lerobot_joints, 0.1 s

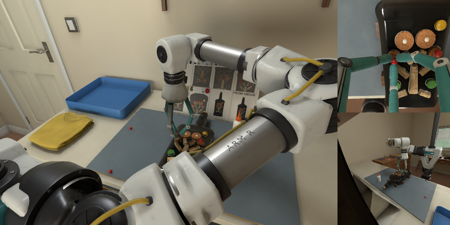R joints 123 39 -101 105 -72 89 -1, 494 -90 114, 0 0 -100, -43 -90 0, 8, tips 0 -9 199, 10 6 199, -10 6 199. Torso joints 217. Camera 5 -362 576, 71 44 -55, 48 -87 -7
{"j1.pos": 122.9, "j2.pos": 39.5, "j3.pos": -100.8, "j4.pos": 105.3, "j5.pos": -72.1, "j6.pos": 89.5, "j7.pos": -0.8, "grip.pos": 5, "thumb_x.pos": 0.0, "thumb_y.pos": -9.4, "thumb_z.pos": 199.3, "index_x.pos": 9.7, "index_y.pos": 5.7, "index_z.pos": 199.2, "middle_x.pos": -9.7, "middle_y.pos": 5.7, "middle_z.pos": 199.3, "t1.pos": 216.9}

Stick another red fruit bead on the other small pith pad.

{"j1.pos": 122.0, "j2.pos": 39.7, "j3.pos": -101.2, "j4.pos": 105.7, "j5.pos": -73.1, "j6.pos": 88.6, "j7.pos": -0.5, "grip.pos": 0, "thumb_x.pos": 0.0, "thumb_y.pos": -4.7, "thumb_z.pos": 197.9, "index_x.pos": 3.4, "index_y.pos": 2.2, "index_z.pos": 196.9, "middle_x.pos": -3.2, "middle_y.pos": 1.4, "middle_z.pos": 196.9, "t1.pos": 216.9}
